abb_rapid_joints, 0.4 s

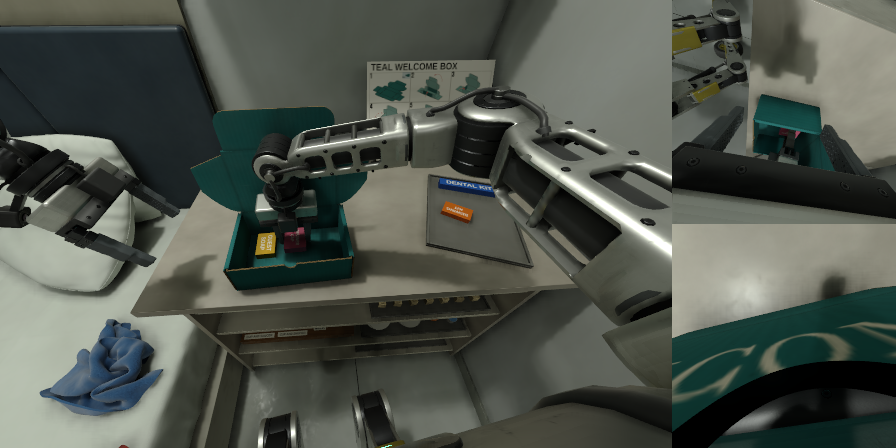R joints 91 10 -102 84 -94 77 -100, 466 10 28, 10 -1 -99, -8 -100 1, 47. L joints 70 63 -61 102 -71 86 -56, 427 228 133, -3 -50 -87, 100 -6 0, 100. Torso joints 341. Base. Head -11 46. Camera 119 -16 415, 68 -14 -72, -20 -98 0
T_ROB_R: MoveAbsJ [90.8,9.6,-102.2,83.8,-94.0,77.4,-100.3], vmax, fine, tool0;
T_ROB_R: g_MoveTo 47.2;
T_ROB_L: MoveAbsJ [70.0,63.5,-60.8,102.2,-71.3,85.8,-55.8], vmax, fine, tool0;
T_ROB_L: g_MoveTo 99.9;
Set_torso [340.9];
Set_base [0.0,0.0,0.0];
Set_head [-11.4,45.8];

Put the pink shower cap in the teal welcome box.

T_ROB_R: MoveAbsJ [89.9,9.5,-102.7,83.5,-94.9,76.5,-100.2], vmax, fine, tool0;
T_ROB_R: g_MoveTo 45.2;
Set_head [-11.3,45.8];
